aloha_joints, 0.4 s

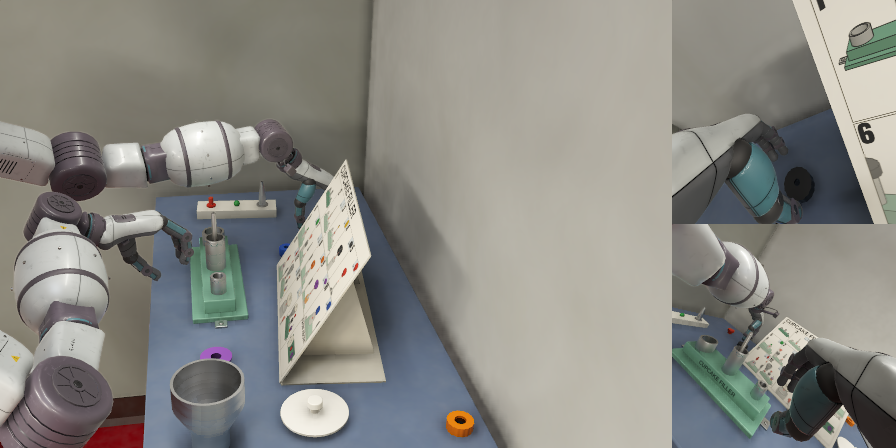R joints 64 22 -82 122 -8 -90 77, 582 137 156, 45 7 -89, 88 15 45, 42, tips 21 27 153, 34 89 155, 9 90 155. L joints 70 20 -19 41 22 -58 7, 984 403 74, 0 0 -100, -99 -17 0, 75, tips 21 -11 153, 33 -105 154, 9 -106 154. Torso joints 540. Base. Camera 491 -1195 914, 28 84 -45, 95 -31 3
[1.217, 0.347, -0.327, 0.713, 0.392, -1.012, 0.126, 0.63, 0.021, -0.011, 0.153, 0.033, -0.105, 0.154, 0.009, -0.106, 0.154, 1.124, 0.380, -1.431, 2.134, -0.139, -1.576, 1.336, 0.35, 0.021, 0.027, 0.153, 0.034, 0.089, 0.155, 0.009, 0.090, 0.155, 0.540, 0.000, 0.000, 0.000]

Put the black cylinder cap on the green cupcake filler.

[1.223, 0.325, -0.327, 0.624, 0.390, -0.937, 0.106, 0.64, 0.021, -0.011, 0.153, 0.033, -0.105, 0.154, 0.009, -0.106, 0.154, 1.125, 0.380, -1.431, 2.134, -0.140, -1.576, 1.336, 0.35, 0.021, 0.027, 0.153, 0.034, 0.089, 0.155, 0.009, 0.090, 0.155, 0.540, 0.000, 0.000, 0.000]
